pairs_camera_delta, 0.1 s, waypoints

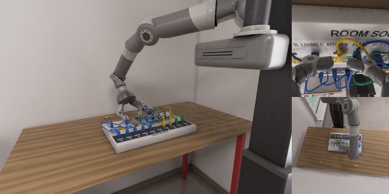R -73 126 956, 37 90 -24, 85 -23 47, 22, tips 0 -24 157, 30 125 157, 0 21 160, -30 125 157. Base. Camera 404, -1 -97 -23

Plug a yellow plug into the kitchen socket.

position x=+2 y=+13 z=+1 rotation rx=+0.6 ry=-0.9 rz=+0.0 grip=-1 thumb thumb_x=+0 thumb_y=+0 thumb_z=+0 index index_x=+0 index_y=+1 index_z=-1 middle middle_x=+0 middle_y=+1 middle_z=+0 ring ring_x=+0 ring_y=+0 ring_z=+0 | base forward=+0 left=+0 turn_left=+0.0
